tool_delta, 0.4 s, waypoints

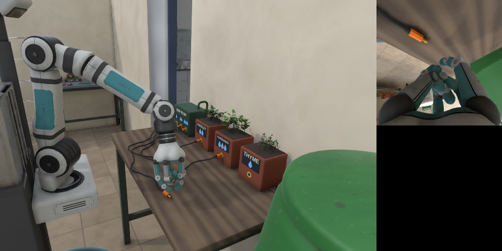R -39 467 689, 15 93 -34, 38 -37 -85, 23, tips 0 32 90, 14 -4 147, -8 -14 107, 3 -11 123, -13 -4 147. Base. Camera 1338, 1 34 94, 100 -2 0

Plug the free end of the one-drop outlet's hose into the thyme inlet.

R494463467500506486508t500496511i500500500m495497486r510493482l500500500 B500500500
